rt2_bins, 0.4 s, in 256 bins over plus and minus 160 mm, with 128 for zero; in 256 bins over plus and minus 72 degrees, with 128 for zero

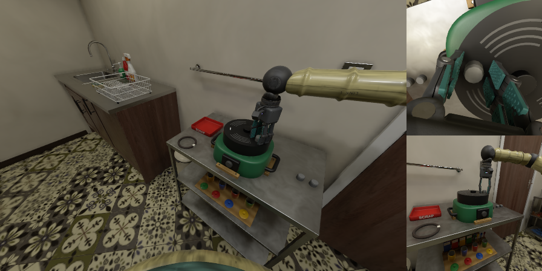R 629 -163 176, 0 0 -100, 88 47 0, 44. Camera 137 11 529, 79 11 -60, 14 -99 0

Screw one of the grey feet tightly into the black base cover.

0 128 128 128 128 128 208 156
